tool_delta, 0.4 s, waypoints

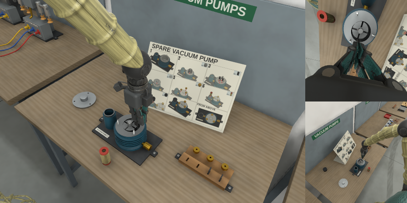R -39 603 529, 0 100 -1, 61 0 79, 3. Base. Camera 1653, 1 70 71, 100 -2 0

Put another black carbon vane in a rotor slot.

R508500511500501499497 B500500500
